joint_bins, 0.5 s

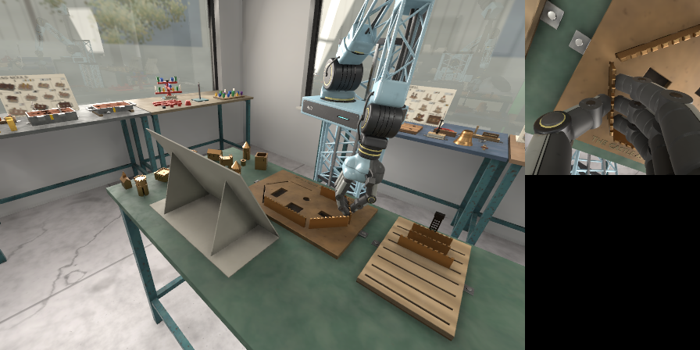R joints -66 40 -13 125 10 17 91, 374 406 51, 7 -6 -100, 72 -69 9, 0, tips 0 -12 176, 30 9 178, 0 10 179, -30 10 178. Torso joints 608. Base. Camera 948 793 483, -46 -75 -47, -86 51 3

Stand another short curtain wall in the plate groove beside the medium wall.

126 123 126 129 127 133 129 3 128 116 133 128 134 130 128 135 130 128 133 130 128 128 128 128
